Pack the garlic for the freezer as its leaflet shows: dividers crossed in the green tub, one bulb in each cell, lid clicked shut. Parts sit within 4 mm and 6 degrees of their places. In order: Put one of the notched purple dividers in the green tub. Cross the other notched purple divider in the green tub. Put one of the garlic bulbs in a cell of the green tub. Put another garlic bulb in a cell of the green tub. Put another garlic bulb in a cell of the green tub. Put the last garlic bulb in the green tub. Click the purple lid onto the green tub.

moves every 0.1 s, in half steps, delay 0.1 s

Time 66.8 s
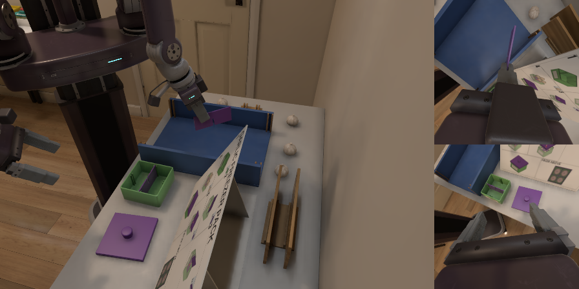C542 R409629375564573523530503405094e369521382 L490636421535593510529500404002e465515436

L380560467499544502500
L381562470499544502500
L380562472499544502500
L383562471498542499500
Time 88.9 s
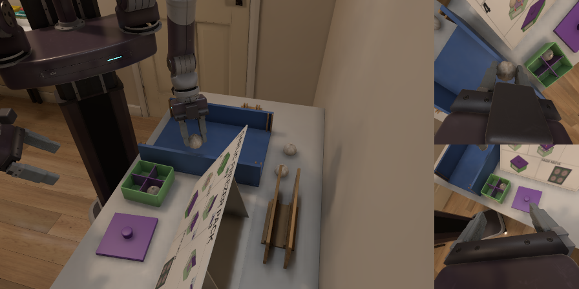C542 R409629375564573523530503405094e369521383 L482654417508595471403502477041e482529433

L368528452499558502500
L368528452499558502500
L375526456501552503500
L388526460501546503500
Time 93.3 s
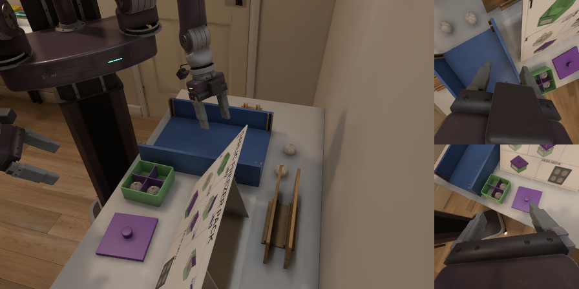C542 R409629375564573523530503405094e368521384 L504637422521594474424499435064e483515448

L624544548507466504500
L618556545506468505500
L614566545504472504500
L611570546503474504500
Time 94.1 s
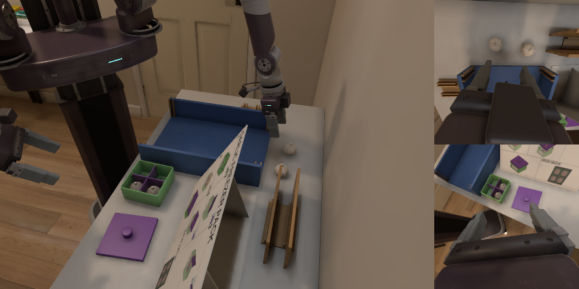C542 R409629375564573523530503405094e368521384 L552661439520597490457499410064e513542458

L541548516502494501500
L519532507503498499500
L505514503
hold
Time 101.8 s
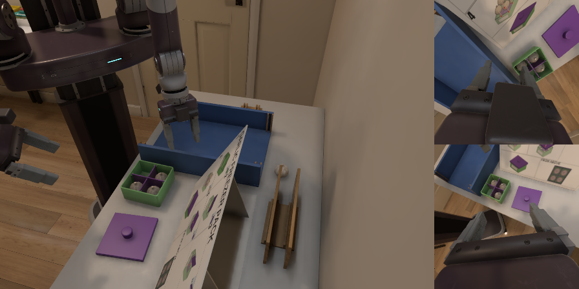C542 R409629375565573522529503404094e368521384 L481647412508598481409499458064e469523434

L641494517501460498500
L643496518501462498500
L644498520500466500500
L646504521498468499500
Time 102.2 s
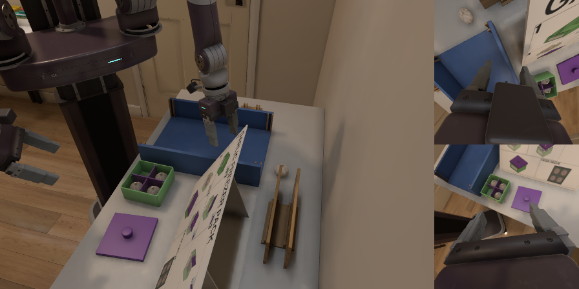C542 R409629375565573522529503404094e368521384 L510646414513598485424500435064e485524441

L643514522499470497500
L632534521501474498500
L619558517501478498500
L592580512501484498500
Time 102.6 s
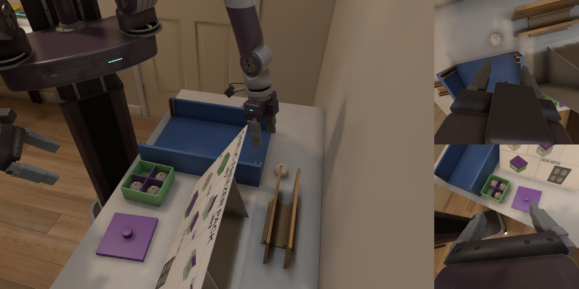C542 R409629375564573522529503404094e368521384 L538651418515598487438499421064e499533447

L563592509499490497500
L538584505499494497500
L520564501
L509538500
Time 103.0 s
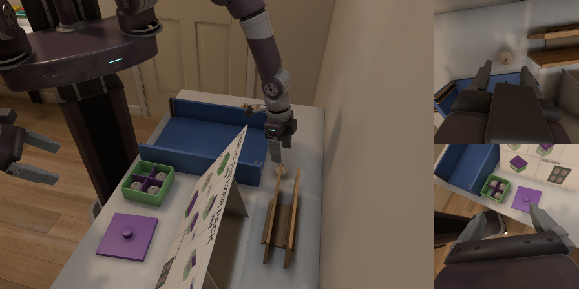C542 R409629375564573522529503404094e368521384 L550669419515598489444499417064e509553447

L502518501
hold
hold
hold
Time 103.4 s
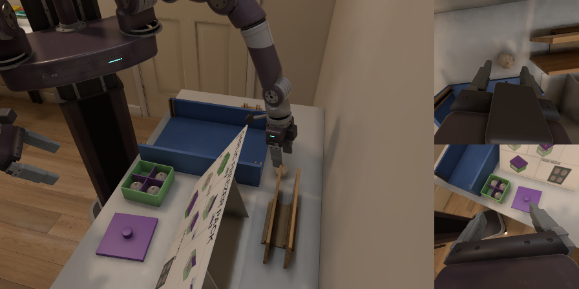C542 R409629375564573522529503404094e368521384 L551673418516598489444500417064e510558447

L500506500499488497500
L500514500499474497500
L498520499500466500500
L501522498500466500500
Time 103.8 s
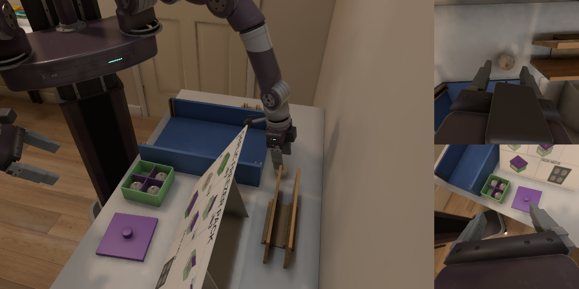C542 R409629375564573522529503404094e368521384 L551675418518598490454500411064e510560446

L503530499499476497500
L505536498499490497500
L505536498
L505530498
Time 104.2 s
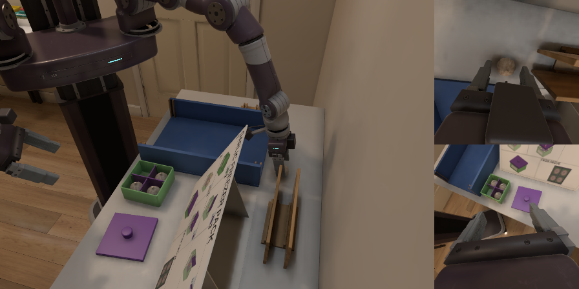C542 R409629375564573522529503404094e368521384 L552682417520598493467500405064e509567444

L502516501
hold
hold
hold
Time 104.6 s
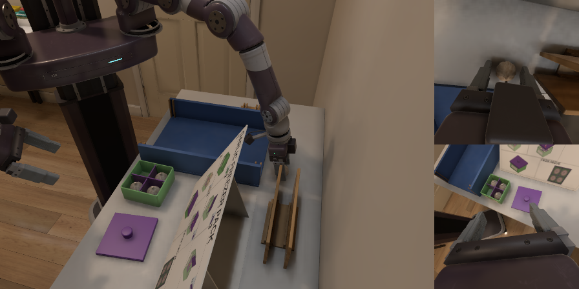C542 R409629375564573522529503404094e368521384 L553685417520598493467500406064e509571445

L497498501500500500470
hold
hold
hold
L499494502
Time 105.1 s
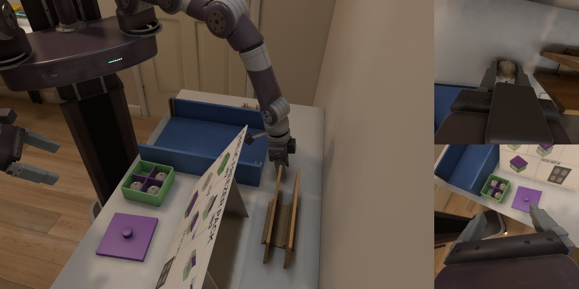C542 R409629375564573522529503404094e368521384 L553685417520598493467500406041e509571444

L499474502
L500448500498502499500
L498416499498512495500
L494392499496520491500
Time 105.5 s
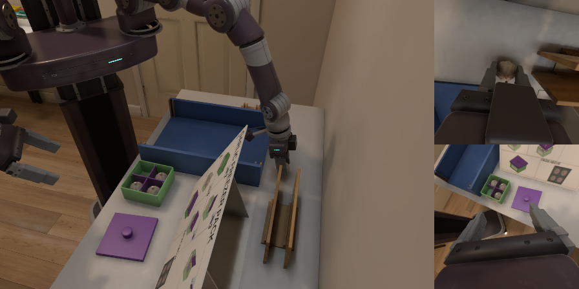C542 R409629375564573522529503404094e368521384 L553680417520598493467500406041e509566445

L477378497495528488500
L456380498495532488500
L430404497496532491500
L411430496496530494500
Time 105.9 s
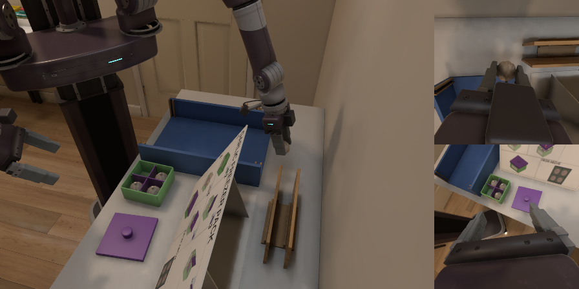C542 R409629375564573522529503404094e368521384 L549657417526595484450500414041e504542447

Re501500498 L396454493497528496500e430448510
Re502500496 L382472495500524500500e420468512
L372488497500522500500e430472497
Re502502501 L363494497500526500500e469482487
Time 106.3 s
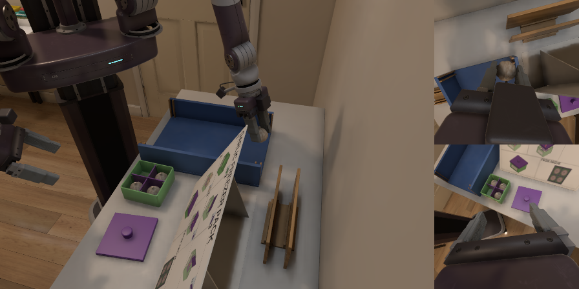C542 R409629375564573522529503404094e368521384 L529646416526594477434500425041e490530450

L360500495502530501500
L359500492501532503500
L358498494499534502500
Re502500496 L357500496499540502500e427492486
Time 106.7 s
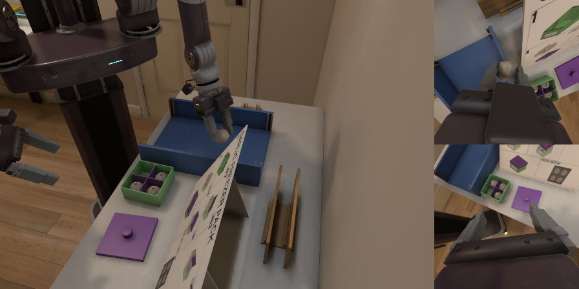C542 R409629375564573522529503404094e368521384 L501645415521594473420501440041e478524446

L356502498499544502500
L359506497501546503500
L360516498503546504500
L364534499504548504500
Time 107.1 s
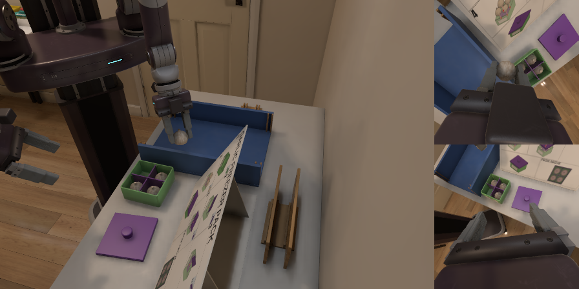C542 R409629375564573522529503404094e368521383 L472646414513594468406501465041e462523442

L381554501509544504500
L411570503513534504500
L440574504513524504500
L466562505512516504500
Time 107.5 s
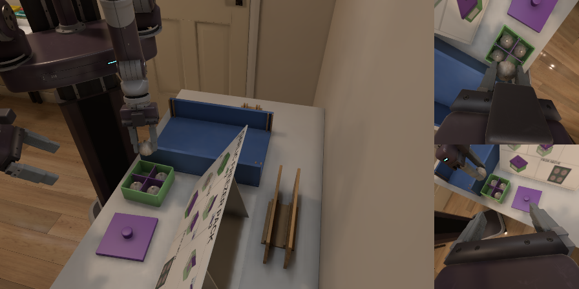C542 R408629375564573522529503404094e369521383 L449656413503596472400501494041e447531434

L484542505510508503500
L493520505
L498504504
hold
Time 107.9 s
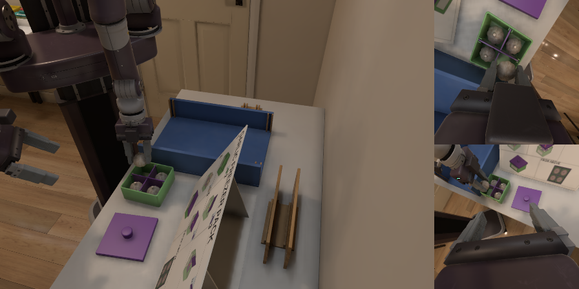C542 R409629375564573522529503404094e368521383 L444666414499598479400500501041e444540429

hold
L503514504501500498500
L505530507
L504534506
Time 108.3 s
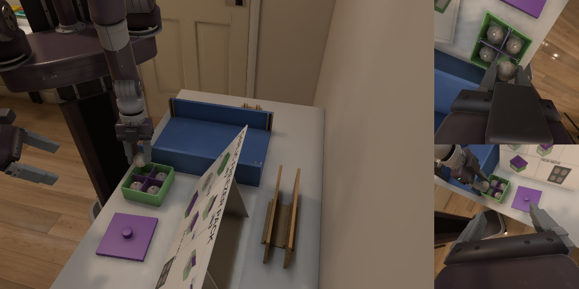C542 R409629375565573522529503404094e368521383 L444667414500598479400500501041e444541428

L503528504
L501516503
hold
hold
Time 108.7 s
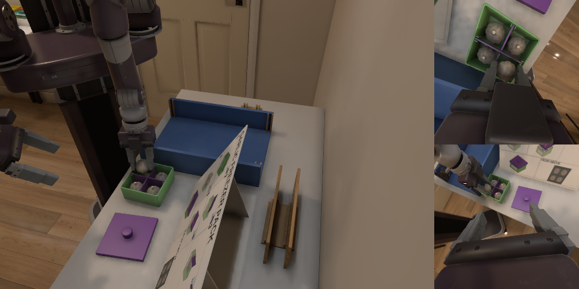C542 R409629375565573522529503404094e368521383 L444673414500598480400500501041e445547426

hold
hold
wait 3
L501500503500500500519
hold
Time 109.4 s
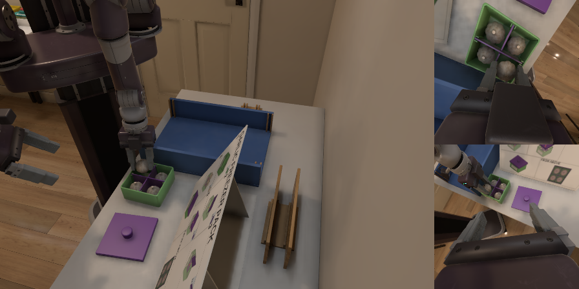C542 R409629375565573522529503404094e368521383 L444673415500598480400500501042e445547426

hold
L501498503
L501486498
L501466489503500499500
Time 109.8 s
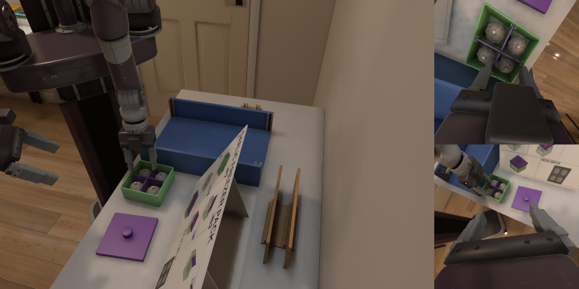C542 R409629375565573522529503404094e368521383 L444673415500598480400500501060e445547426

L499462462509500500500
L494476426520500501500
L495490397524504501500
L495496384520508501500
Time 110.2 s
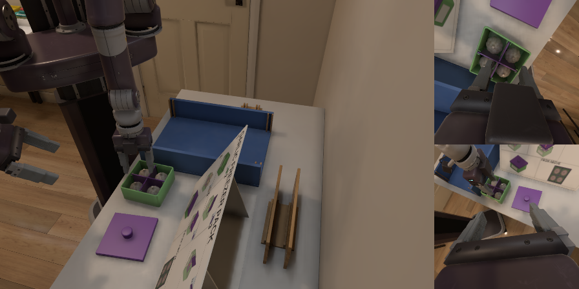C542 R409628376565573522529503404094e368521383 L444667403500599489400500501060e444542426

L494496381501516503500
L493496380480526504500
L492500386468532506500
L493510403465532507500
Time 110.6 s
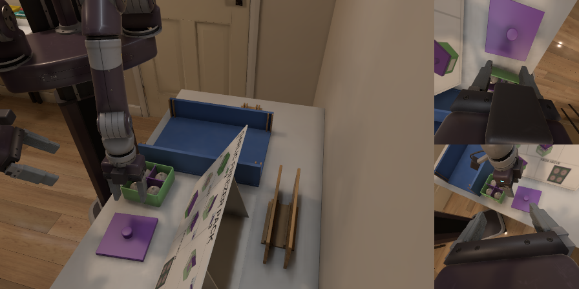C542 R409629375565573522529503404094e368521384 L442667378496599487401498516060e445548420

L494516428469528505500
L495518457474522503500
L497514483483514503500
L500506496490506502500
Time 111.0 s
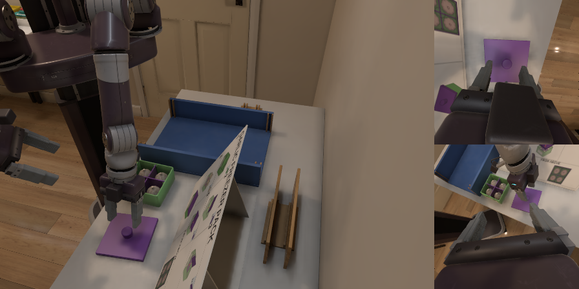C542 R409629375565573522529503404094e368521384 L441671364489595470406499534060e446558420

hold
hold
hold
L499518506
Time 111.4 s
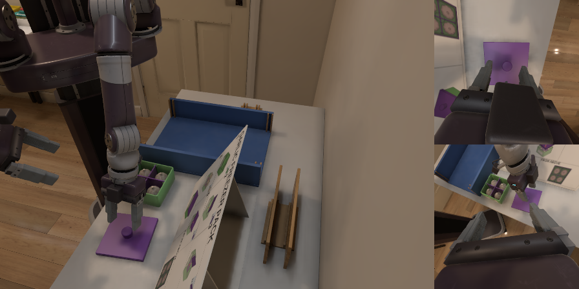C542 R408629375565573522529503404094e368521384 L441672364488594468406500535060e447560422

L496536509
L495544506
L496538498
L496534494
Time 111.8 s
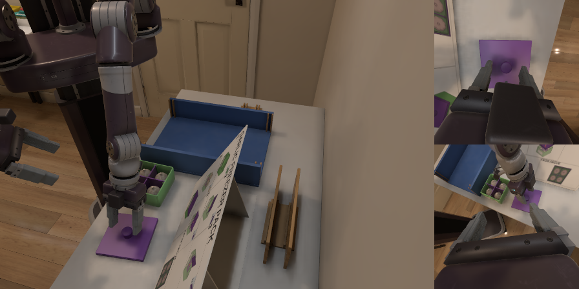C542 R409629375565573522529503404094e368521384 L440679364488594468406500535060e446566422

L496528494
L499516497
hold
hold
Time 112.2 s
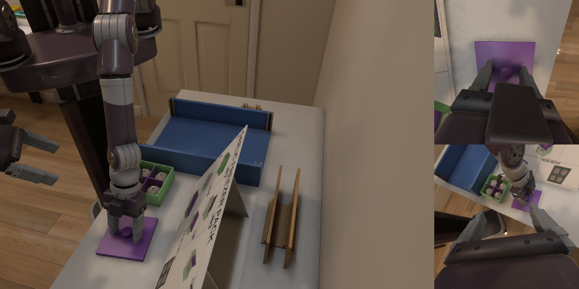C542 R409629375565573522529503404094e368521384 L439684363488594468406500535060e446572421

hold
L501498503500500500460
L501498503500500500460
L501498503500500500460
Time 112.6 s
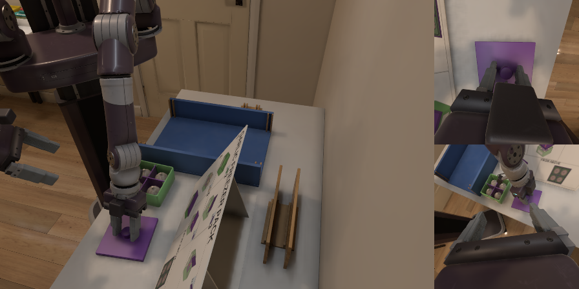C542 R408629375565573522529503404094e368521384 L439684363488594468406500535029e446572421

L501498503500500500490
L501494503500502500490
L501474503498504499490
L500446504498508499500
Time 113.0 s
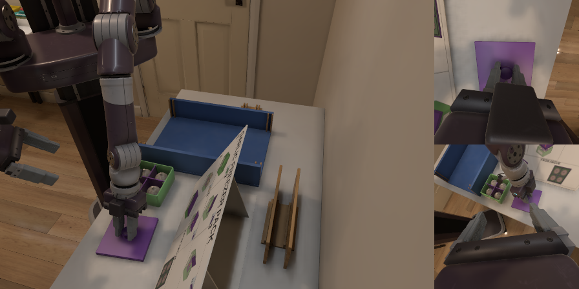C542 R409629375565573522529503404094e368521384 L439683363488594468407500536027e446572421

L499416511500526500500
L502398528502546501500
L511416568502556501500
L519448610503552499500
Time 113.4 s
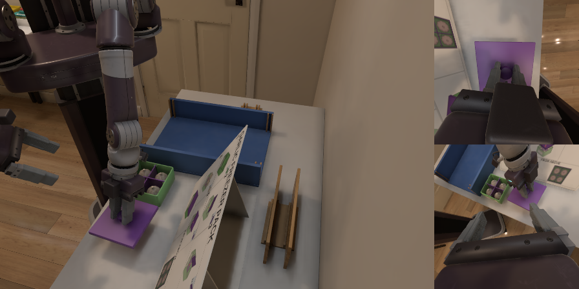C542 R408629375565573522529503404094e368521383 L439666366481594471417501556027e448559425

L526474631
L529486635502502501500
L527496625502480501500e510470579
Re502502501 L523502607502466501500e505474563
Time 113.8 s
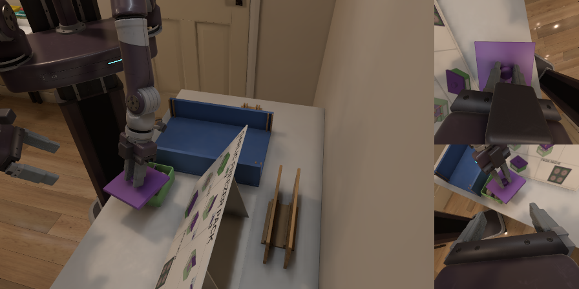C542 R409629375565573522529503404094e368521383 L445661392477594473426501567027e452548442

L517512573502464501500e503486530
L513520542502472501500e501500507
L506514519501484498500e500502496
Le498502499
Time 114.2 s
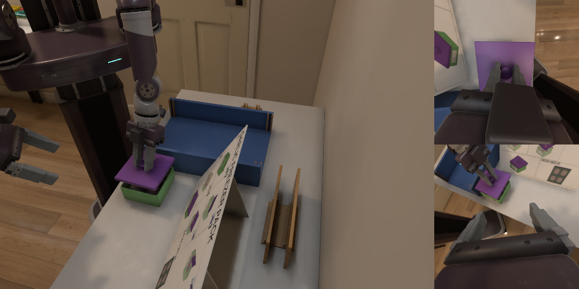C542 R409628375565573522529503404094e368521383 L448663405483594470413500549027e453545450

hold
hold
R500498504
hold
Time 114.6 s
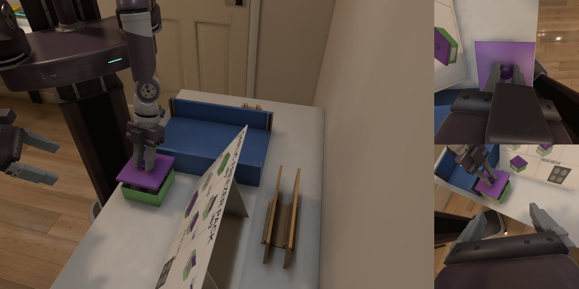C542 R409629375565573522529503404094e368521383 L448664406484594469412501548027e453546450

L498506499501500498500
L493516496503498495500
L490522497504498493500
L494522499503498495500
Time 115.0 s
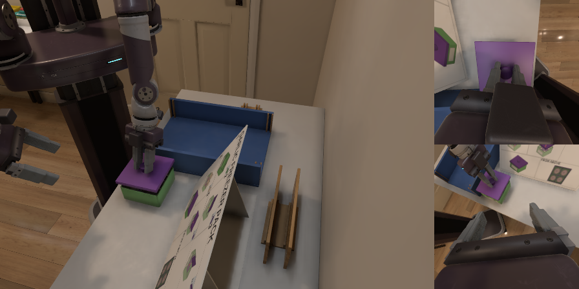C542 R409629375564573522529503404094e369521383 L447666405486595471412502548027e452547449

L499518502502500496500e496514485
L500512504e500510487
L503508504e504506493
L506504505
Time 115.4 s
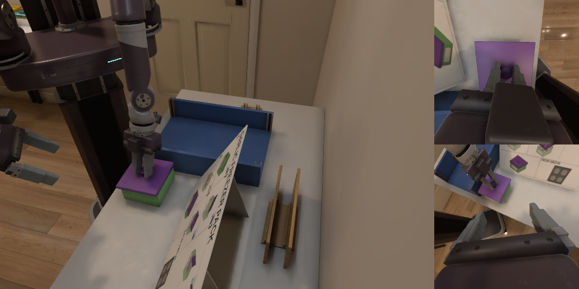C542 R409629375565573522529503404094e369521383 L447670405489595472412503547027e450550446

L508502506498500504500
L504504504496500507500
L503506504496498507500
L499508502497500505500e508512497
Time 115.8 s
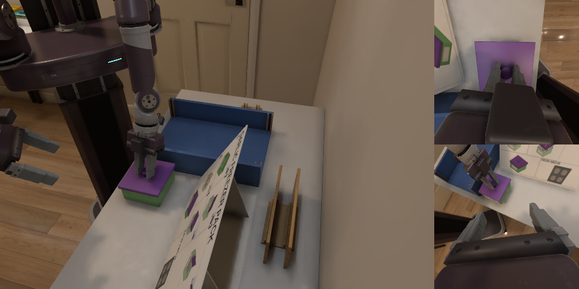C542 R409629375565573522529503404094e369521383 L448671405485595471412501547027e452551446

L499508502498500504500e504508491
L499508502e503508490
L499512502e502510492
L499516502e502514492
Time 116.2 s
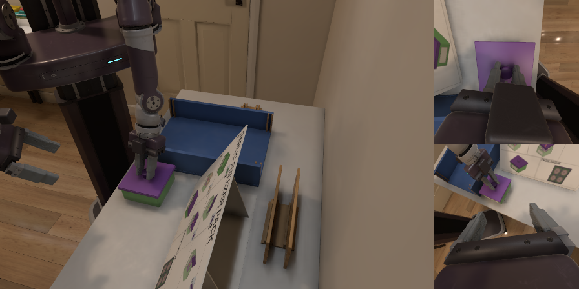C542 R409629376565573522529503404094e369521383 L448672405483594470412500547027e453553446

L499520502e501516494
L499522502e501518494
L499524502
hold
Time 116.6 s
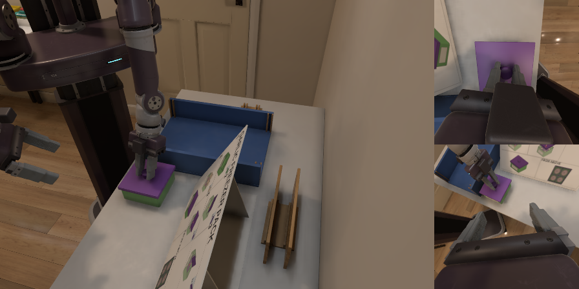C542 R408628376565573522529503404094e369521383 L448672405483594469412500547027e454553444

L501518503
L500510504
L500502504
L498496504e499496493
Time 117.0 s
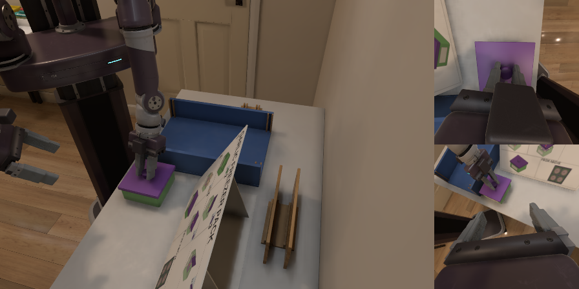C542 R408629375565573522529503404094e369521383 L448672405483594469412500547027e454553445

L499494502e500494491
Le502496492
Re500500504
hold
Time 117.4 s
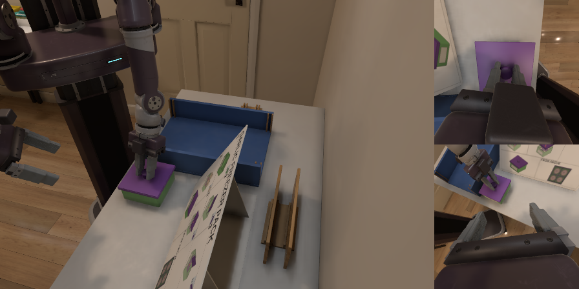C542 R409629375565573522529503404094e369521383 L448672405483594470412500547027e454552444

L500496504
hold
hold
hold
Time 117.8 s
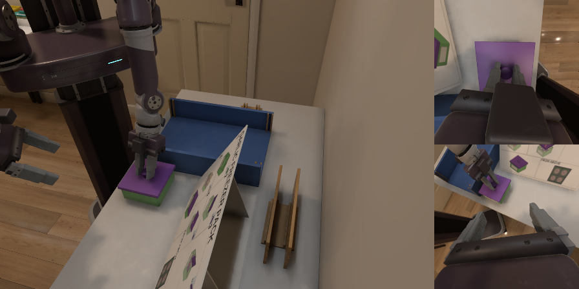C542 R409629375564573522529503404094e368521384 L448672405483594470412500547027e454552444

hold
L501500503
L501504503
hold
L499502502
